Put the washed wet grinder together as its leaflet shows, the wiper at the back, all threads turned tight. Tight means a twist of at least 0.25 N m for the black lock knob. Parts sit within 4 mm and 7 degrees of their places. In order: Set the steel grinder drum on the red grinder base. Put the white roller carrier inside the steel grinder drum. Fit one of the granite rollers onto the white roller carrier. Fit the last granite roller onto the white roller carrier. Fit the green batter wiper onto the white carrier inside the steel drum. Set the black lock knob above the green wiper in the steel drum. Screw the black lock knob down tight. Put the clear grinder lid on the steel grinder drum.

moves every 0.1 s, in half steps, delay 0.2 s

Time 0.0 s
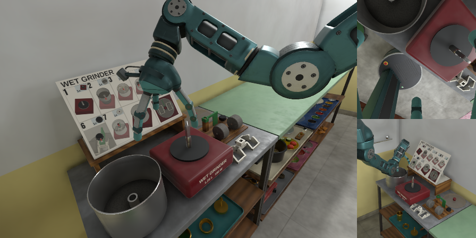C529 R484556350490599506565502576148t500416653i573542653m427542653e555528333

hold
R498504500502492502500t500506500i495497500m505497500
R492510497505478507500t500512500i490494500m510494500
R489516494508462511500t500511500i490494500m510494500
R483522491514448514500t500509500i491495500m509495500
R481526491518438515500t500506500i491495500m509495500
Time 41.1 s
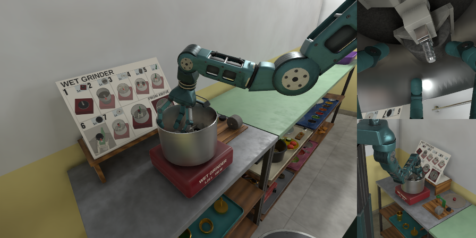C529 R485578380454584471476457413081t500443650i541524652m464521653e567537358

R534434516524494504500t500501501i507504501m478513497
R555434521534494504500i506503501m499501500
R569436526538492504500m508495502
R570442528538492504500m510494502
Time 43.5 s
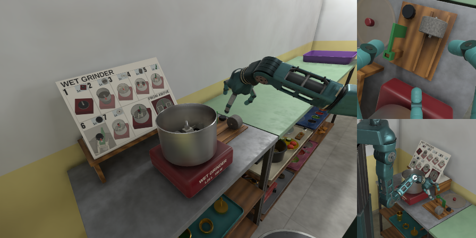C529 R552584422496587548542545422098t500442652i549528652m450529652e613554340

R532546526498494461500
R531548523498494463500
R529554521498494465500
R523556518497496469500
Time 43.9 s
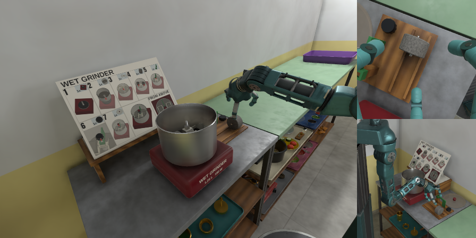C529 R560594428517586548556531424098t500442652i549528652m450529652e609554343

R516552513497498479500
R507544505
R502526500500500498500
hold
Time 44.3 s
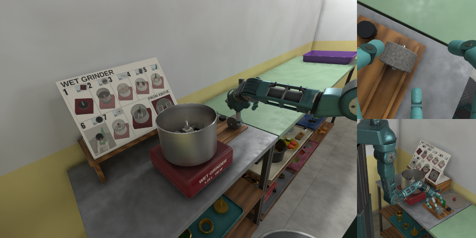C529 R564605430530583547562521424098t500442652i549528652m450529652e606554346

hold
hold
Rt500494502i483490500m517490500
Rt500489501i488493503m512493503
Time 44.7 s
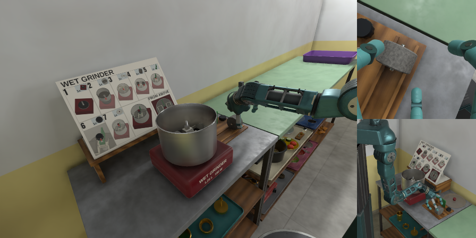C529 R564606430530583547562521424098t500442652i549528652m450529652e606554346

Rt500489500i488493503m511493503
R500500500t500488499i488493502m511493502
Rt500490499i486492500m514492500
Rt500491500i485491499m515491499
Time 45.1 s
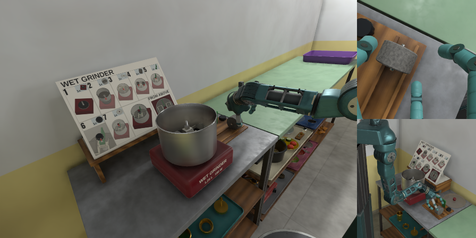C529 R564606430530583547562521424084t500429653i534520655m465520655e606554346

Rt500492499i485491497m515491498
Rt500492499m512493498
Rt500491498
Rt500491498
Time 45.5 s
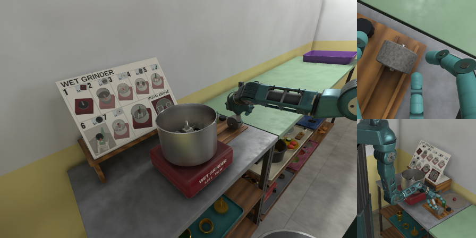C529 R564606430530583547562521424064t500418652i517510653m483510654e606554346

Rt500491497
Rt500493497
hold
hold
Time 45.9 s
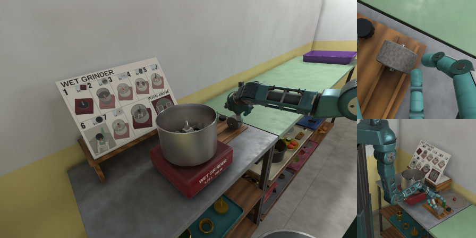C529 R564606430530583547562521424068t500406649i514508652m486508653e606554346

hold
R500502500
hold
hold
hold
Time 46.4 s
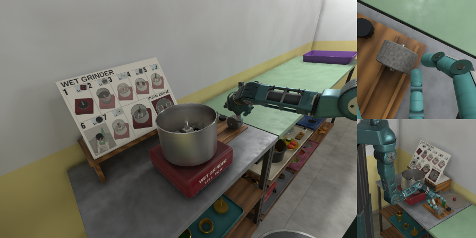C529 R564606430530583547562521424069t500405648i514508652m486508653e606554346

R500516500
R500536500500498500500
R500548498
R500548498
R500540500
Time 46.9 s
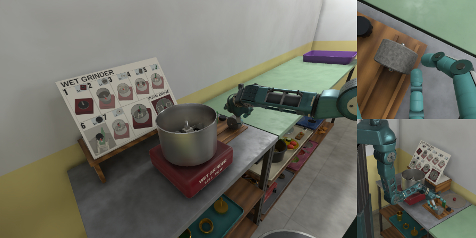C529 R564611430530583548562521425069t500405648i514508652m486508653e605553346

R500530502
R500516502
hold
hold
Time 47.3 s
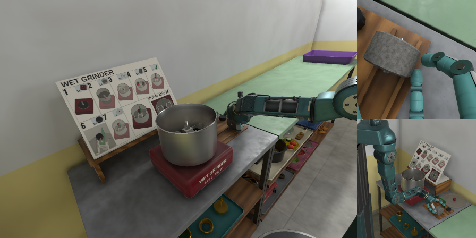C529 R564618430530583548562521425069t500405648i514508652m486508653e604553348

R500500498
Rt500512504i498499500m503498500
R500500500498498500500t500523505i496497500m505497500
R498500502t500521504
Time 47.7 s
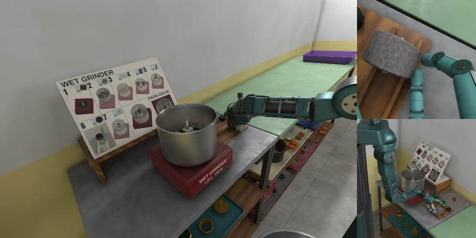C529 R564618430530583548562521425068t500405648i514508652m486508653e604553348

Rt500518501i495497500m505497500
Rt500509500i495497500m501499499
Rt500518501i491495495m511494493
Rt500533500i476486481m527484479
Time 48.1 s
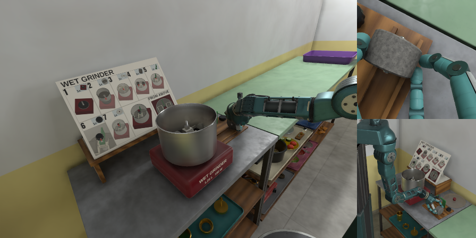C529 R563618430529583547563520425050t500425652i511506653m489507654e604553348

Rt500547496i465480466m539478464
Rt500552494i463479463m539477461
Ri467481467m535480466
Ri468481468
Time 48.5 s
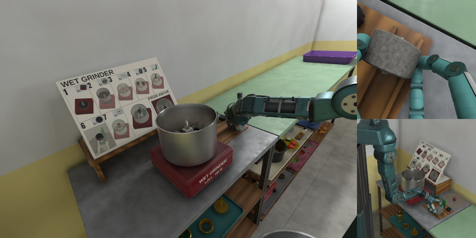C529 R563619430529583547563520425043t500424650i506504650m494504651e604553348

Rm533480467
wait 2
R500476500
R498452498i468480468m533479467
R488426488i468480468m533479467
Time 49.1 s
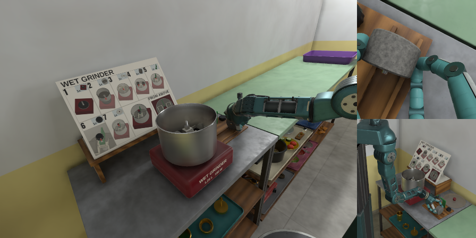C529 R563618430529583547563520425043t500424650i506504650m494503651e604553348

R474412475500502500500i469480468m533479467
R456402462i469480468m532479467
R447402455500502500500i469480468m532479467
R441406450500504500500i469479468m532479467
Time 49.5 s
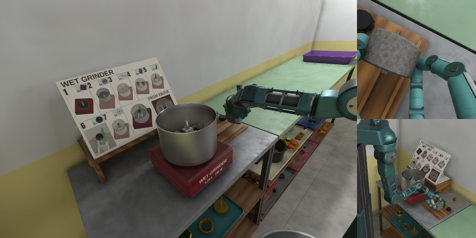C529 R560604427530583547563520425043t500424650i506504650m494503651e605553346

R439408449498504500500i469479468m532478468
R438410447498504500500i469479468m532478468
R438410445i469479468m532478468
R438410445500504500500i469479468m532478468
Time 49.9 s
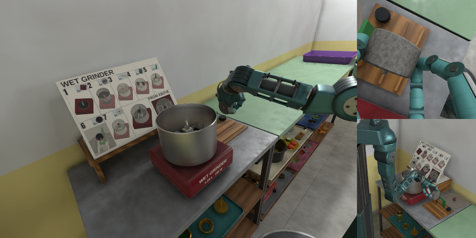C529 R548585417531584545561519423043t500424650i506504650m494503651e597552347

R436412443498504500500i469478468m531478468
R433416440496504499500i470478468m531477468
R431424436496504497500t500553495i470478468m531477468
R429436429493502495500i470478468m531477468
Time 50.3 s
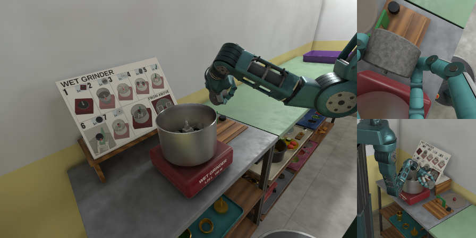C529 R536568406532584543560517422043t500424650i506504650m494503651e583548348

R426456423487498490500i470478468m531477468
R432492422483492483500i470478468m531477468
R441528427479488480500i470478468m531477468
R464558449480490485500i470478468m531477468
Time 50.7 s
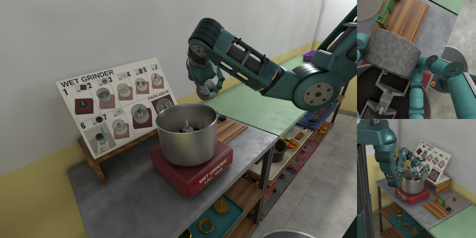C529 R521557391537585537561508421043t500424650i506504650m494503651e567539345

R484572475487494492500i470478468m530477468
R497568493494498497500i471478468m530477468
R500550498i471478468m530477468
R502526500i471477469m530477469
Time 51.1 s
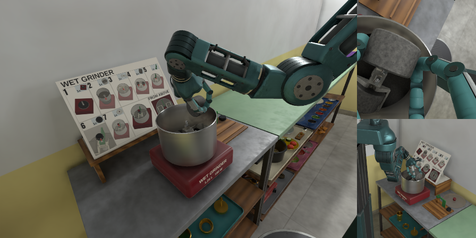C529 R515569382544585530565492425043t500424650i506504650m494503651e564538344

Ri471477469m530477469
Ri471477469m530477469
Ri471477469m530477469
R500496500i471477469m529476469
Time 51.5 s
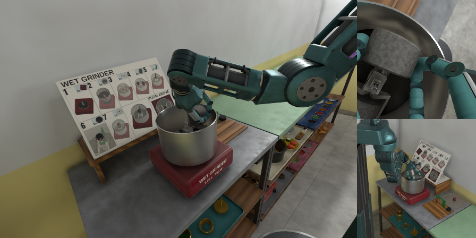C529 R515575382544585529565492425043t500424650i506504650m494503651e565538344

Ri471477469m529476469
Ri471477469m529476470
Ri472477469m529476470
R500496498i472477469m529476470
Ri472477469m529476470
R500496500i472477469m529476470
Ri472477469m528476470
R500498498504504499500i472477469m528476470
R499502496507508495500t500552495i472476469m528476470
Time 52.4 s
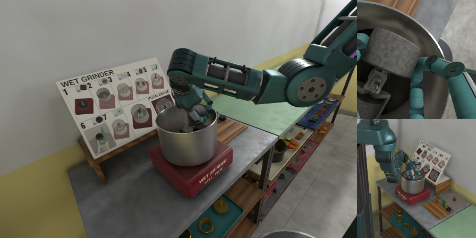C529 R515574382544585529565492425043t500424650i506504650m494503651e565538344

R497512493509510495500i472476470m528476471
R499526496507508495500i473476470m528476471
R500536498i473476470m528476471
R500540498502502500500i473476470m527476471
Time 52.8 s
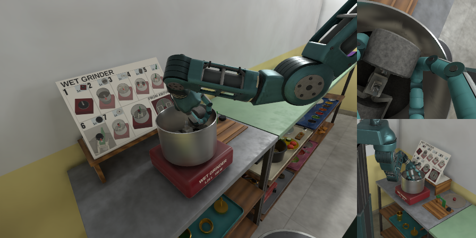C529 R514577381549582531561494421043t500424650i506504650m494503651e562536343

R500542498i473476470m527476471
R500544500i473476470m527475471
R502536500500498500500i473476470m527475471
R502524500500494500500i473476470m527475471
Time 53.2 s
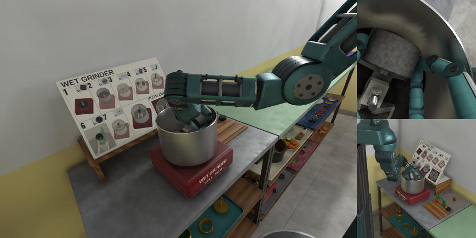C529 R514586381549582530560494420043t500424650i506504650m494503651e562536343

R500510500502492502500i473476470m527475471
R500502500i474476471m527475472
Ri474476470m526475472
Ri474476471m526475472
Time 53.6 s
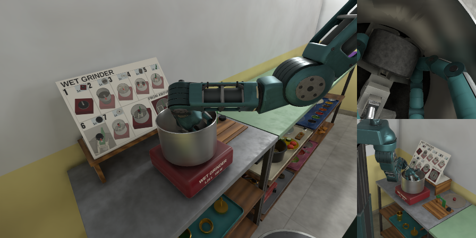C529 R514590382548582532563494423043t500424650i506504650m494503651e564537343

Ri474475471m526475472
Rt500505503i504500499m497500498
Rt500490499i509505500m491505500
Rt500489498i509505499m491505499
R500498498500500500500t500484495i510506500m491505499
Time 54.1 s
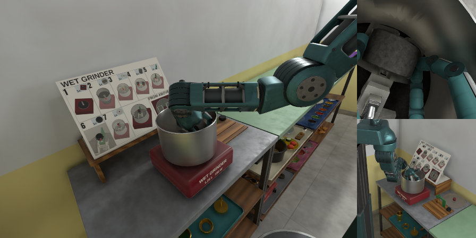C529 R514590382548582533563494422048t500422651i508505649m491505650e564537343

R502502500t500488496i505503501m490506500
Rt500492497i501501502m493504502
Rt500493498i498499502m497502504
Rt500494498m507496502
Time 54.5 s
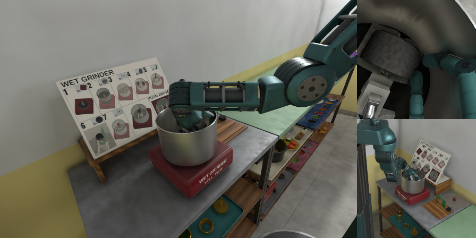C529 R515590382548582533563494423072t500406646i517510650m484509648e564537343

Rt500494498m509495501
Rt500494497m509495500
R500502500m506496500
Rm501499501
